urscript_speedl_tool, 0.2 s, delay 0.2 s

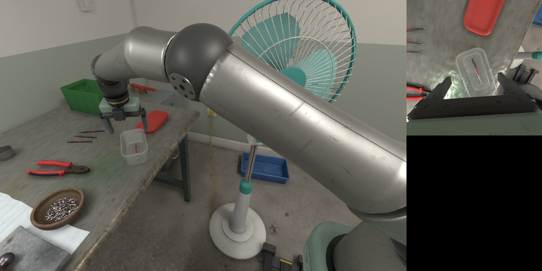R -263 367 546, -3 99 17, 99 1 12, 110. Base. Camera 473, 0 58 81, 100 0 0

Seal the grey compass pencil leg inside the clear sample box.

speedl(in_tool([0.053, -0.033, 0.037, -0.15, 0.39, 0.57]), a=5)
rq_move(0)
set_base([0.000, 0.000, 0.00])
